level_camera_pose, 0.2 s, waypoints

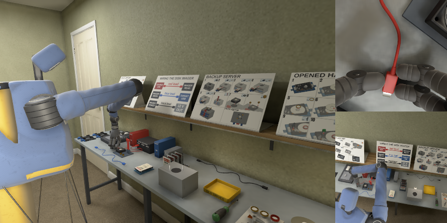R -469 619 1629, -3 100 1, -27 0 -96, 13, tips 0 -20 158, 15 16 159, -15 16 160. Base. Camera 621, 0 18 98, 100 3 0
R383655657497600501473500404013t500500500i500500500m500500500 B500500500

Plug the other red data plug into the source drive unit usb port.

R383656657497600501473500404000t500508497i500497499m500494498
